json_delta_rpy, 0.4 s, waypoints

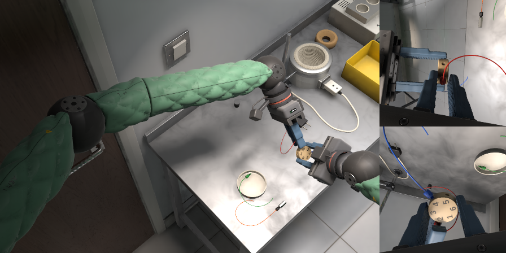R 709 -399 184, 55 45 -70, -82 45 -36, 39. L 733 -378 205, -55 -45 -70, 64 31 -70, 16. Camera 158 -187 1190, 52 9 -85, 8 -100 -6

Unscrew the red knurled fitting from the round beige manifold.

{"right": {"position": {"x": -0.3, "y": -0.2, "z": 0.0}, "grip": 0.27}, "left": {"position": {"x": -0.4, "y": -0.8, "z": -0.2}, "rotation": {"roll": -13.7, "pitch": -15.1, "yaw": -18.5}}}
